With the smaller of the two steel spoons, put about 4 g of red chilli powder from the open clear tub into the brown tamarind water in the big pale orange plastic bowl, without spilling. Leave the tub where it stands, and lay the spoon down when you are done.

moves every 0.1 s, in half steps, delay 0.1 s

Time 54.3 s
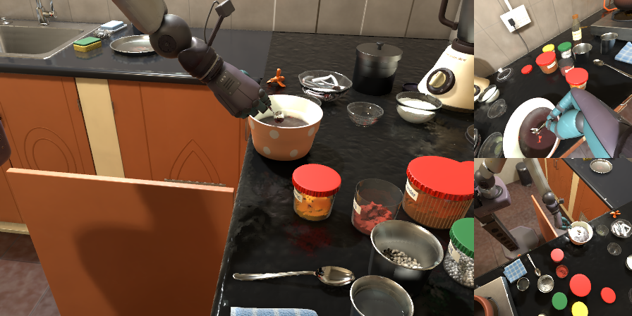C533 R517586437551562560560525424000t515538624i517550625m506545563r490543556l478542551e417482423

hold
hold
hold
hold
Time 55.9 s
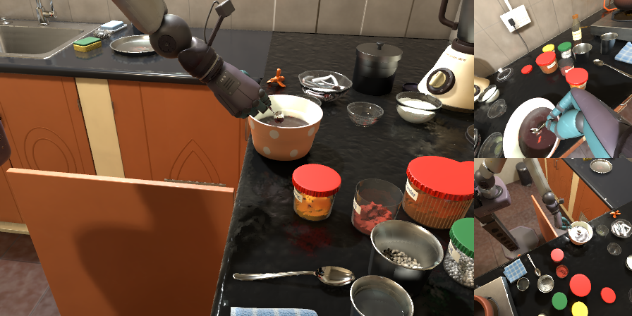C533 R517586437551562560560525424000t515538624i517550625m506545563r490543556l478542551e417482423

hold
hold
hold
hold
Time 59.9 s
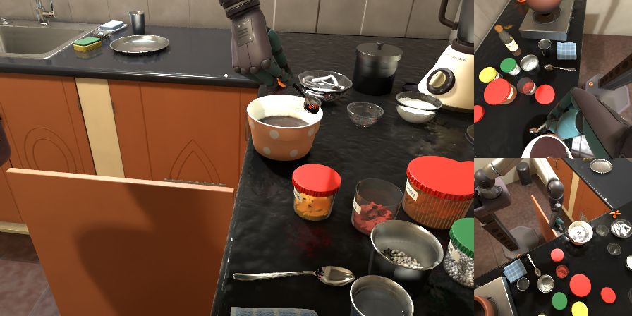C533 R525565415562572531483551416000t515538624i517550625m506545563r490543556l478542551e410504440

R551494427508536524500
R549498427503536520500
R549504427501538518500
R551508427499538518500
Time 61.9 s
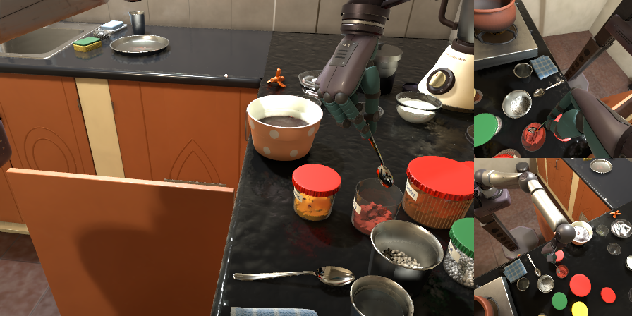C533 R551570378544590497422536449000t515538624i517550625m506545563r490543556l478542551e461518405

hold
hold
hold
hold
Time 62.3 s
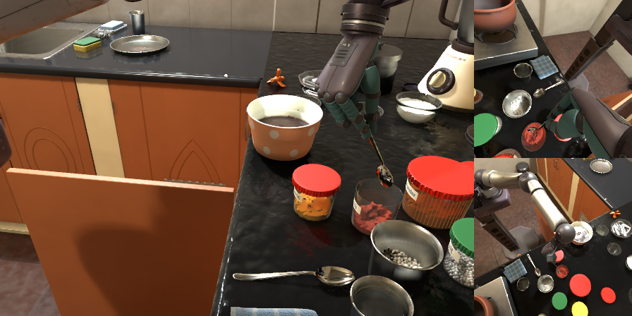C533 R551570378544590497422536449000t515538624i517550625m506545563r490543556l478542551e461518405

hold
hold
hold
hold
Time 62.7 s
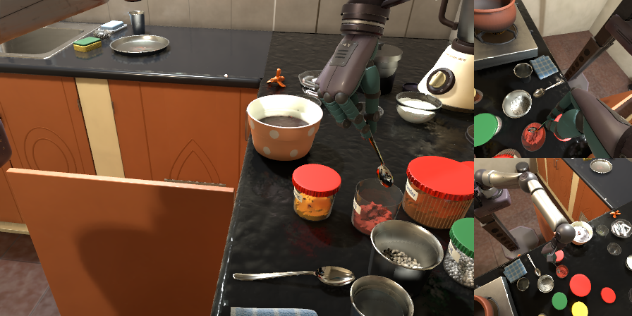C533 R551570378544590497422536449000t515538624i517550625m506545563r490543556l478542551e461518405

hold
hold
hold
hold
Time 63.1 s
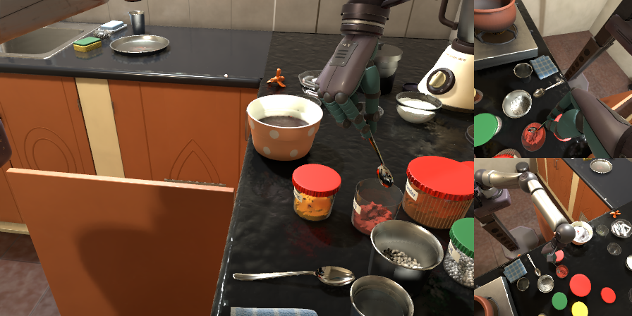C533 R551570378544590497422536449000t515538624i517550625m506545563r490543556l478542551e461518405

hold
hold
hold
hold
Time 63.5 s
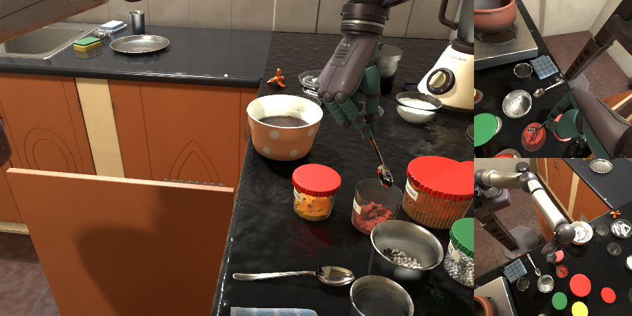C533 R551570378544590497422536449000t515538624i517550625m506545563r490543556l478542551e461518405

hold
hold
hold
hold
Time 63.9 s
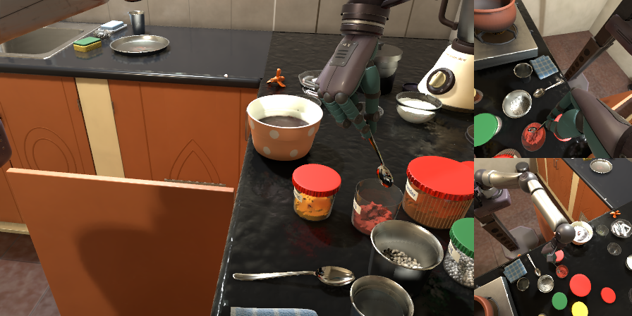C533 R551570378544590497422536449000t515538624i517550625m506545563r490543556l478542551e461518405

hold
hold
hold
hold
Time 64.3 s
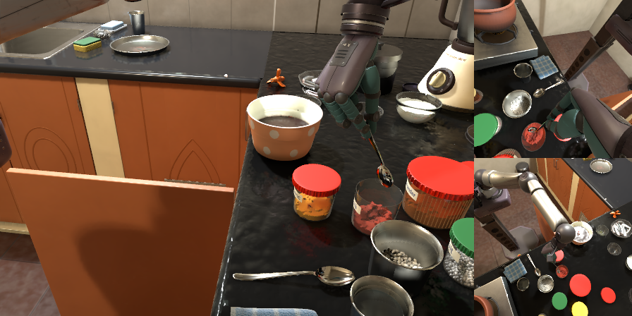C533 R551570378544590497422536449000t515538624i517550625m506545563r490543556l478542551e461518405

hold
hold
hold
hold
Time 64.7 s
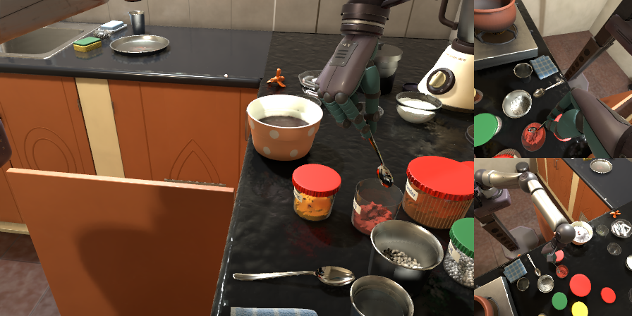C533 R551570378544590497422536449000t515538624i517550625m506545563r490543556l478542551e461518405

hold
hold
hold
hold
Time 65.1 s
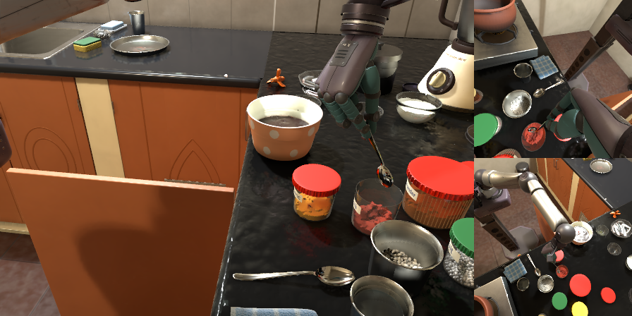C533 R551570378544590497422536449000t515538624i517550625m506545563r490543556l478542551e461518405

hold
hold
hold
hold
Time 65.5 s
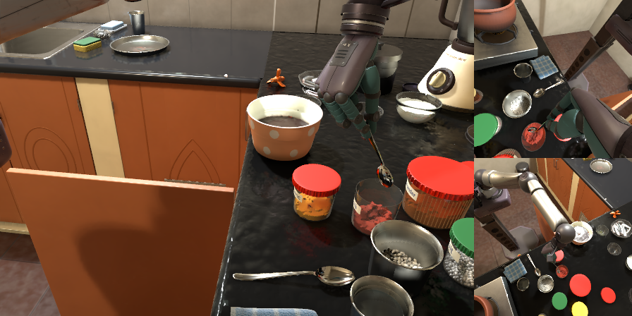C533 R551570378544590497422536449000t515538624i517550625m506545563r490543556l478542551e461518405

hold
hold
hold
hold
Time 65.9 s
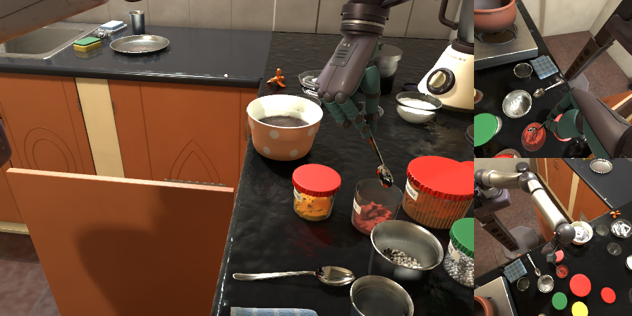C533 R551570378544590497422536449000t515538624i517550625m506545563r490543556l478542551e461518405

hold
hold
hold
hold
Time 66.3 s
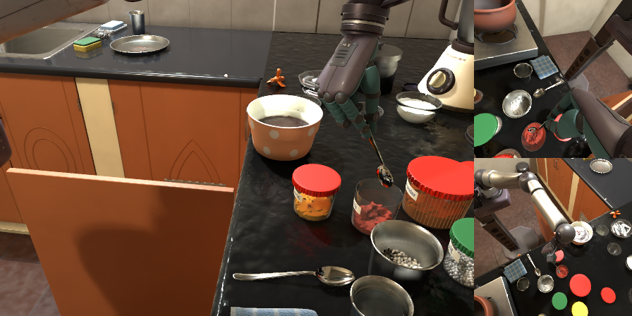C533 R551570378544590497422536449000t515538624i517550625m506545563r490543556l478542551e461518405

hold
hold
hold
hold
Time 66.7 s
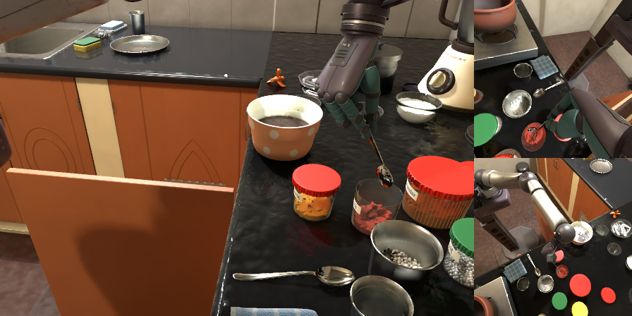C533 R551570378544590497422536449000t515538624i517550625m506545563r490543556l478542551e461518405

hold
hold
hold
hold
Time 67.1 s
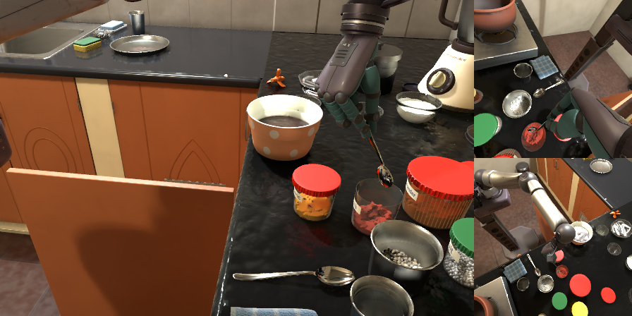C533 R551570378544590497422536449000t515538624i517550625m506545563r490543556l478542551e461518405

hold
hold
hold
hold
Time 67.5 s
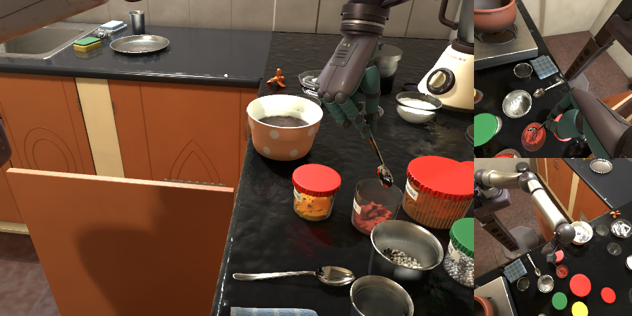C533 R551570378544590497422536449000t515538624i517550625m506545563r490543556l478542551e461518405

hold
hold
hold
hold
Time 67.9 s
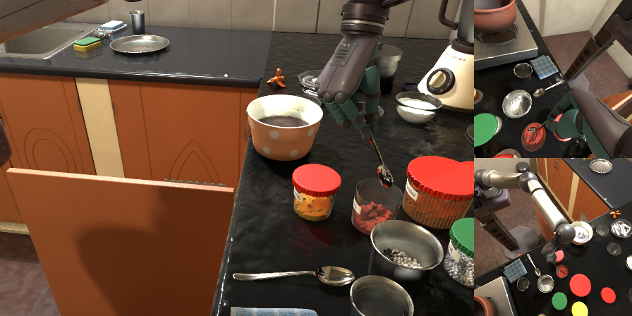C533 R551570378544590497422536449000t515538624i517550625m506545563r490543556l478542551e461518405

hold
hold
hold
hold
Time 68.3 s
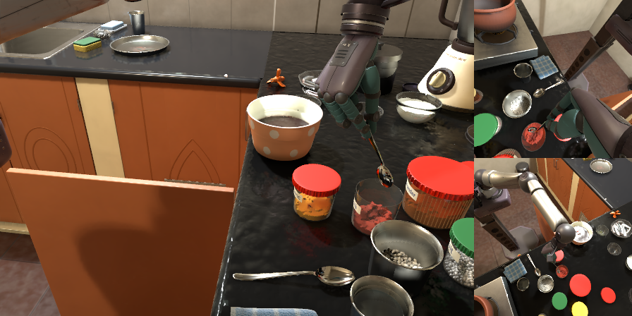C533 R551570378544590497422536449000t515538624i517550625m506545563r490543556l478542551e461518405

hold
hold
hold
hold
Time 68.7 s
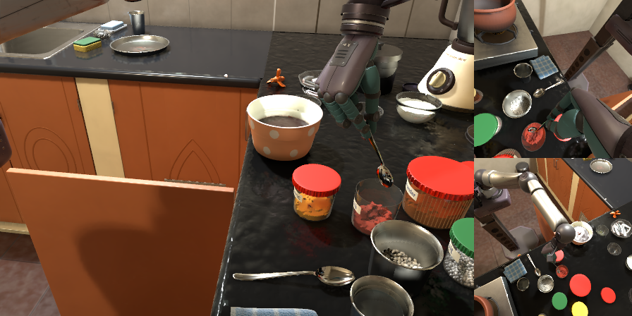C533 R551570378544590497422536449000t515538624i517550625m506545563r490543556l478542551e461518405

hold
hold
hold
hold
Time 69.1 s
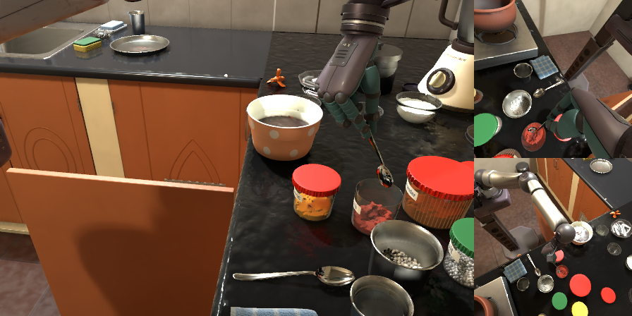C533 R551570378544590497422536449000t515538624i517550625m506545563r490543556l478542551e461518405

hold
hold
hold
hold
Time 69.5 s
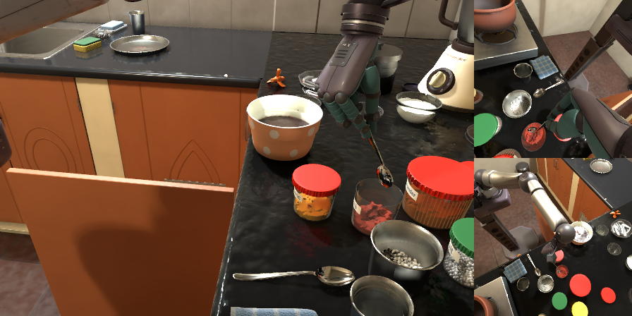C533 R551570378544590497422536449000t515538624i517550625m506545563r490543556l478542551e461518405

hold
hold
hold
hold
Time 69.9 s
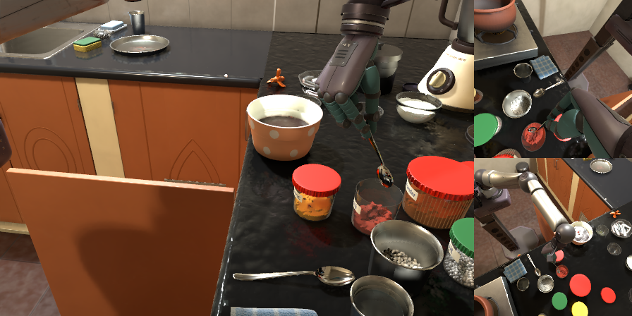C533 R551570378544590497422536449000t515538624i517550625m506545563r490543556l478542551e461518405

hold
hold
hold
hold
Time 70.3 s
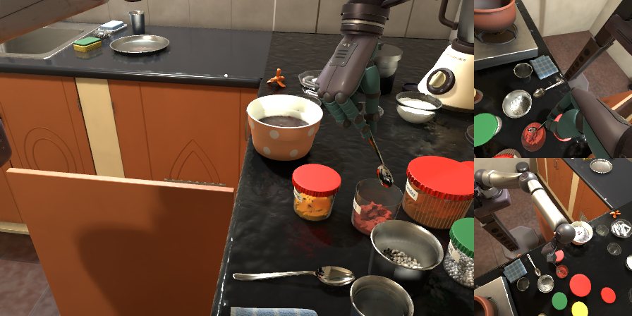C533 R551570378544590497422536449000t515538624i517550625m506545563r490543556l478542551e461518405

hold
hold
hold
hold
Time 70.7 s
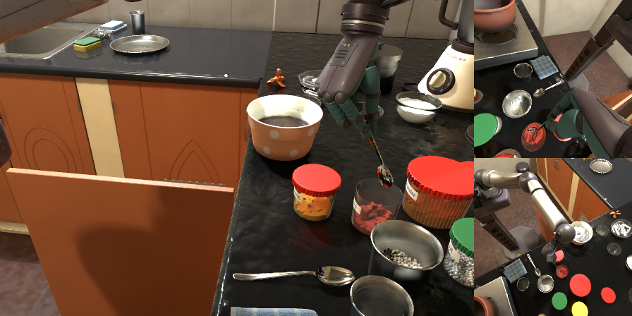C533 R551570378544590497422536449000t515538624i517550625m506545563r490543556l478542551e461518405

hold
hold
hold
hold
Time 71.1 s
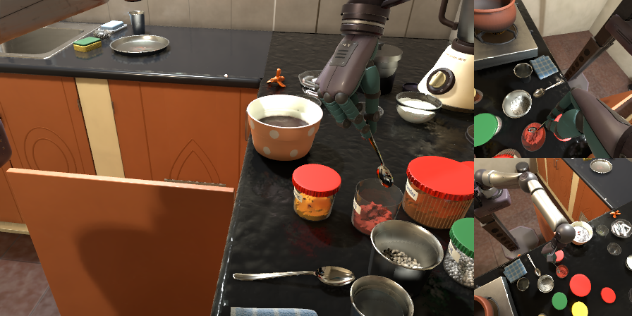C533 R551570378544590497422536449000t515538624i517550625m506545563r490543556l478542551e461518405

hold
hold
hold
hold
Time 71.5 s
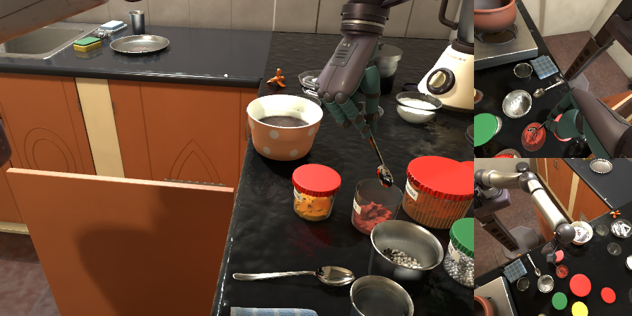C533 R551570378544590497422536449000t515538624i517550625m506545563r490543556l478542551e461518405

hold
hold
hold
hold
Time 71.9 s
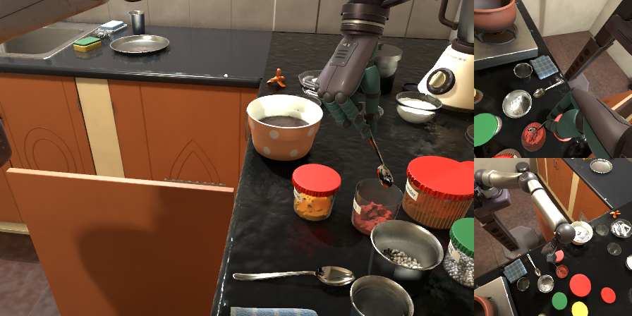C533 R551570378544590497422536449000t515538624i517550625m506545563r490543556l478542551e461518405

hold
hold
hold
hold
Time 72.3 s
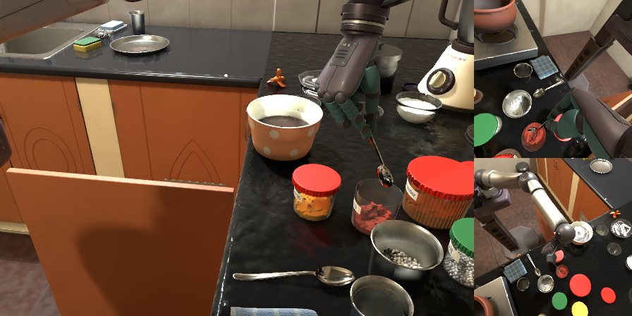C533 R551570378544590497422536449000t515538624i517550625m506545563r490543556l478542551e461518405

hold
hold
hold
R498518500504508502500
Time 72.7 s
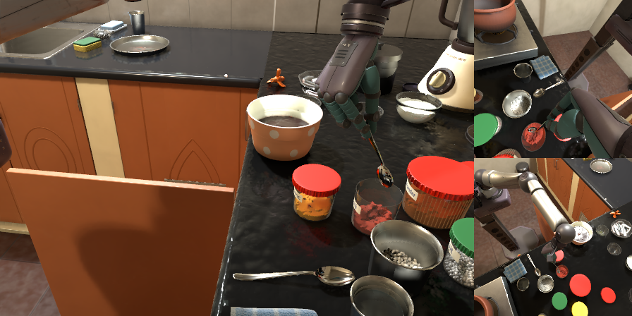C533 R551570378544590497422536449000t515538624i517550625m506545563r490543556l478542551e461518405

R498540502508516503500
R498558502512522505500
R498560502512524505500
R496560502512524505500
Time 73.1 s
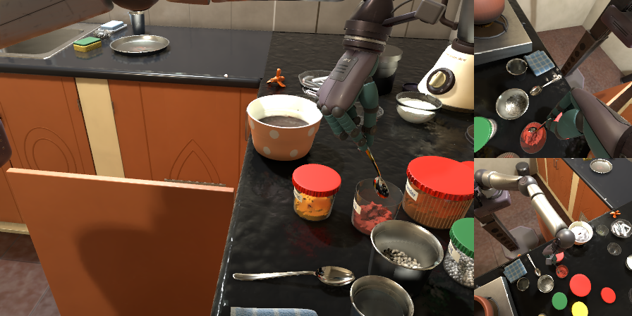C533 R551578378542591497417537459000t515538624i517550625m506545563r490543556l478542551e463521402

R498558502512522503500
R498554502508516501500
R498548500506508500500
R496538498504502496500
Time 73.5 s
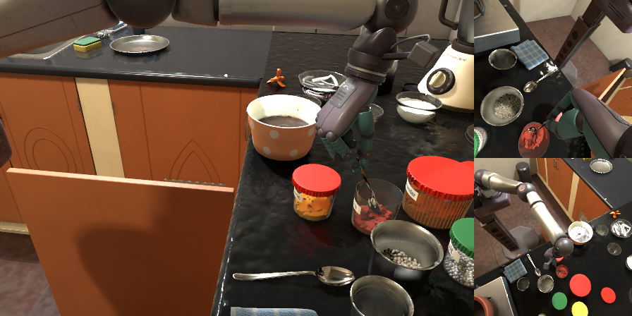C533 R551588379539592498412537471000t515538624i517550625m506545563r490543556l478542551e467526397

R496528496507500492500
R496522494513502485500
R497520492519504477500e476468536
R497522492520506473500
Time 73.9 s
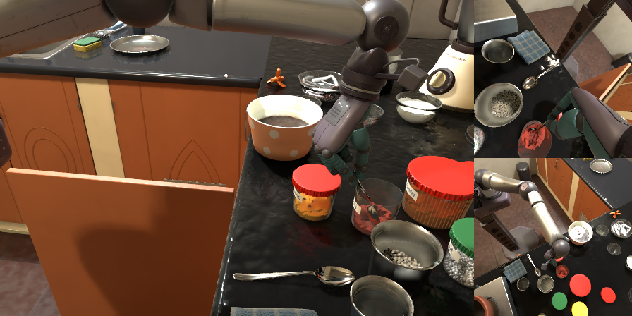C533 R551594379545589502414544475000t515538624i517550625m506545563r490543556l478542551e465527401

R496522494522506471500
R491518491522508469500
R485514485524508468500
R479508483526506468500
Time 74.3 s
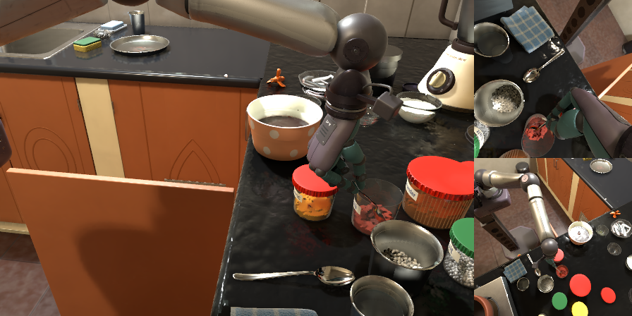C533 R551597378561578512423562485000t515538624i517550625m506545563r490543556l478542551e461520407

R475506484526504470500
R475506484526504470500
R475508486524504470500
R477510485522502469500
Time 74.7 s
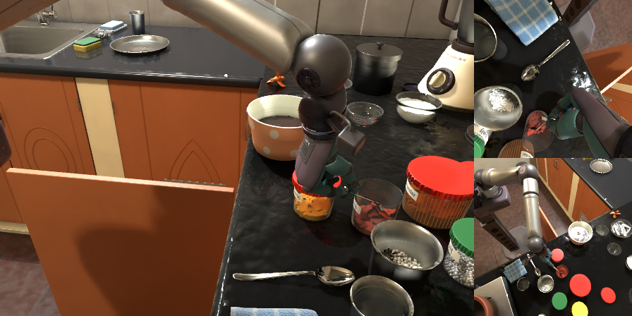C533 R548598375575563521436577499000t515538624i517550625m506545563r490543556l478542551e457512409

R477510487520502469500
R479508487518500467500
R481506491518500467500
R483500491516500465500
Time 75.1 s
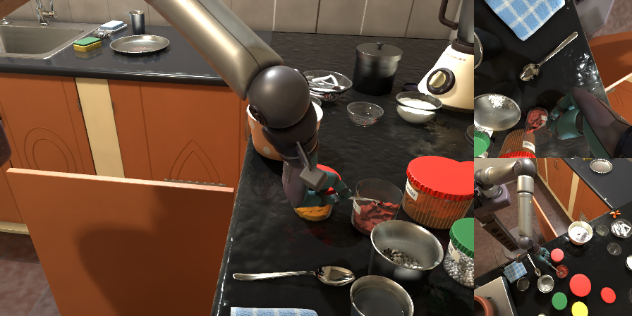C533 R545599374584547527450586508000t515538624i517550625m506545563r490543556l478542551e455505407

R483496491514500465500
R482488493514500465500
R482482493512500467500
R486480493512500467500
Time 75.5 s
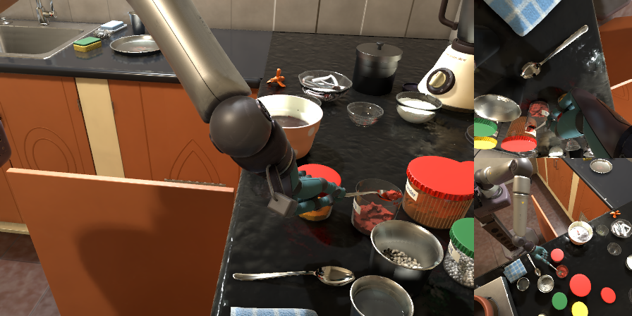C533 R542598373593523530471594518000t515538624i517550625m506545563r490543556l478542551e456502404

R488480495510500471500
R492486495507500480500
hold
hold
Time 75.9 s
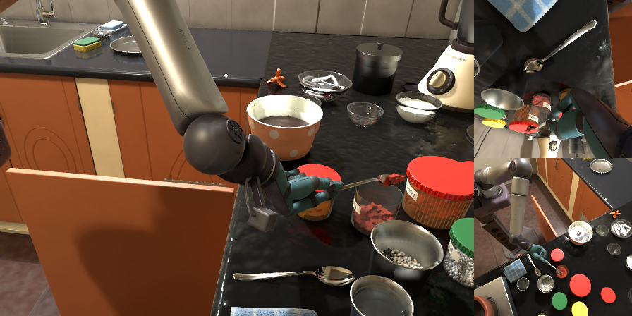C533 R541595372595507531485596523000t515538624i517550625m506545563r490543556l478542551e456502402

R498498500
hold
hold
hold
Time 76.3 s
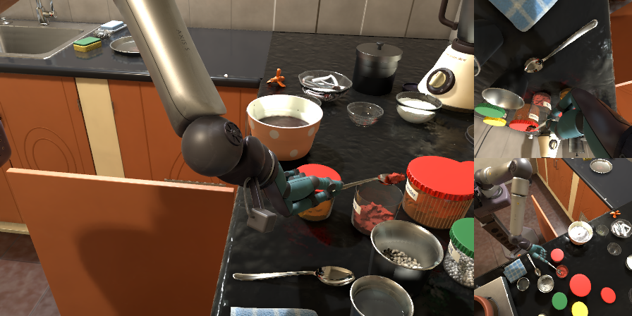C533 R541594372595506531487596523000t515538624i517550625m506545563r490543556l478542551e456502402

hold
hold
hold
hold
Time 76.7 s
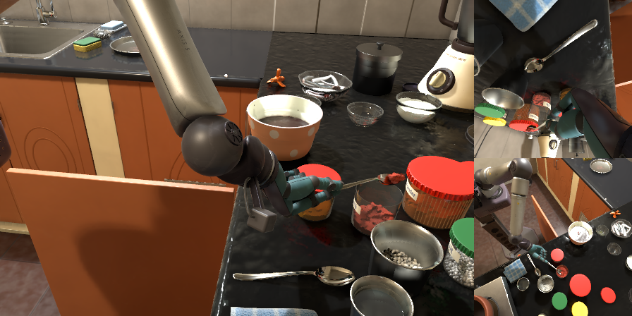C533 R541594372595506531487596523000t515538624i517550625m506545563r490543556l478542551e456502402

hold
hold
hold
hold
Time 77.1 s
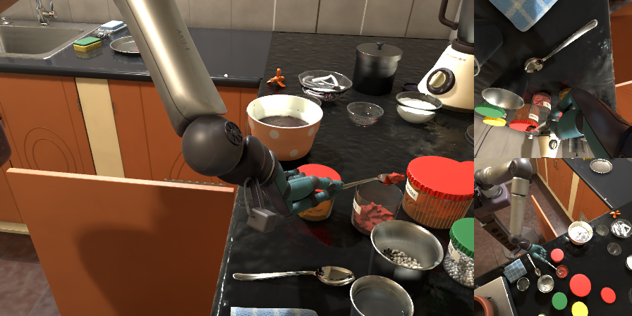C533 R541594372595506531487596523000t515538624i517550625m506545563r490543556l478542551e456502402

hold
hold
hold
hold
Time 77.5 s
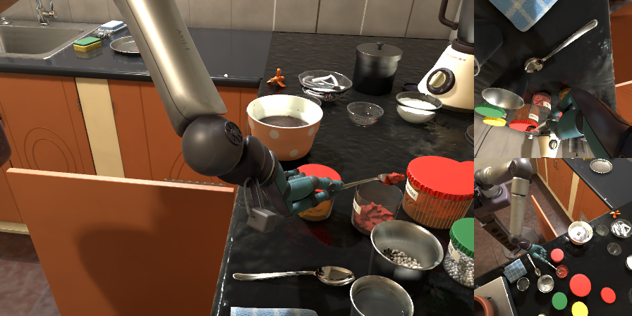C533 R541594372595506531487596523000t515538624i517550625m506545563r490543556l478542551e456502402

hold
hold
hold
hold
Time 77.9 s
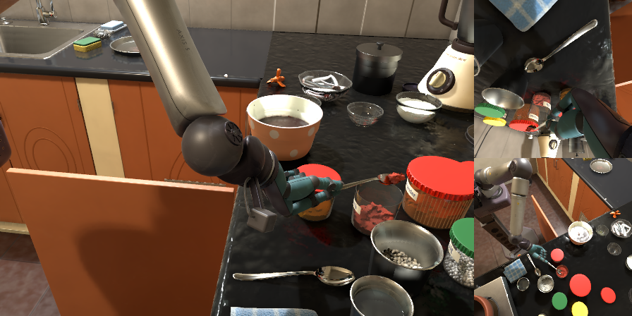C533 R541594372595506531487596523000t515538624i517550625m506545563r490543556l478542551e456502402

hold
hold
hold
hold
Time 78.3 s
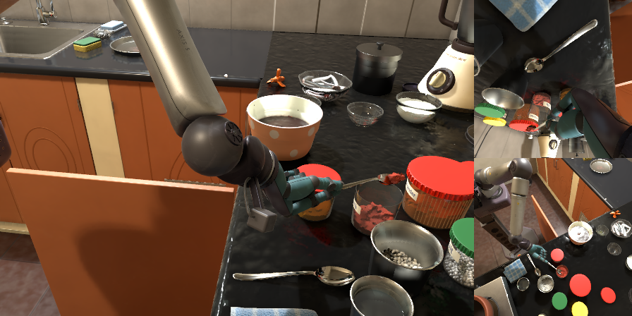C533 R541594372595506531487596523000t515538624i517550625m506545563r490543556l478542551e456502402

hold
hold
hold
hold
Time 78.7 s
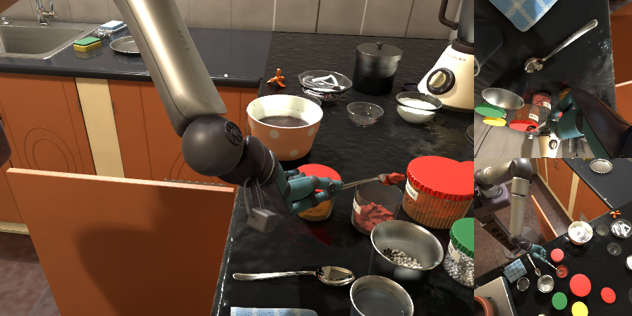C533 R541594372595506531487596523000t515538624i517550625m506545563r490543556l478542551e456502402

hold
hold
hold
hold
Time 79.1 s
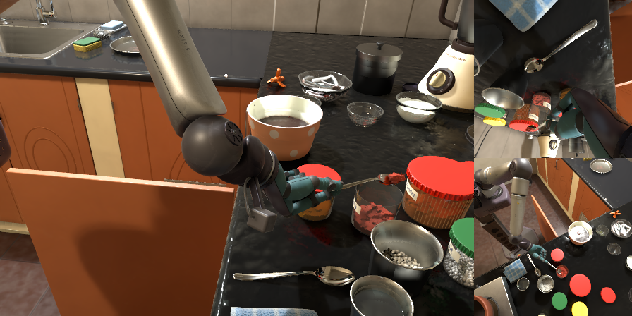C533 R541594372595506531487596523000t515538624i517550625m506545563r490543556l478542551e456502402

hold
hold
hold
hold
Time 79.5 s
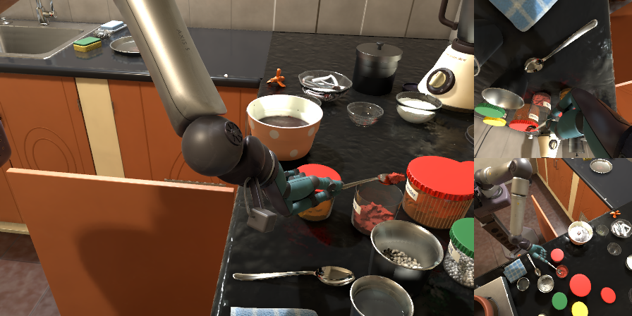C533 R541594372595506531487596523000t515538624i517550625m506545563r490543556l478542551e456502402

hold
hold
hold
hold
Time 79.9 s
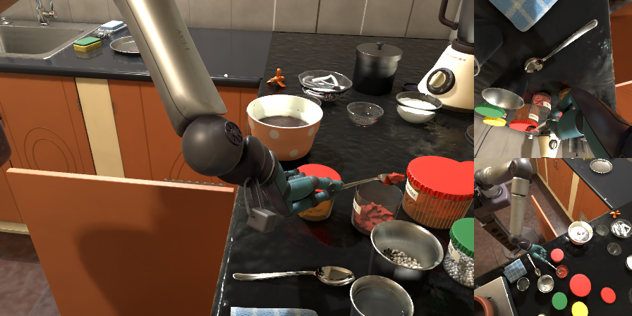C533 R541594372595506531487596523000t515538624i517550625m506545563r490543556l478542551e456502402

hold
hold
hold
hold
